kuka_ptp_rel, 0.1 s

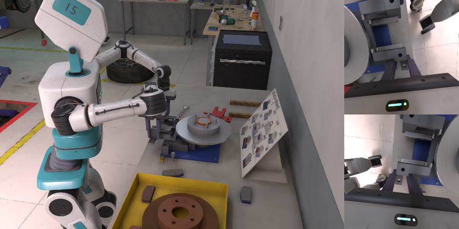R joints 101 5 -104 99 -84 70 23, 379 68 80, 4 10 -99, 94 -35 1, 36. L joints 103 53 -111 106 -80 75 -60, 440 232 80, -3 -10 -99, -94 35 -1, 36. Torso joints 355. Base. Camera 281 -1277 909, 12 88 -47, 99 -14 0

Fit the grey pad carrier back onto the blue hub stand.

R: PTP_REL {A1 -0.30, A2 0.57, A3 -0.05, A4 -1.40, A5 0.21, A6 0.16, A7 -1.98}
R: GRIP(25.6)
L: PTP_REL {A1 -0.50, A2 -1.73, A3 0.45, A4 -2.57, A5 0.50, A6 0.16, A7 -0.84}
L: GRIP(0.2)
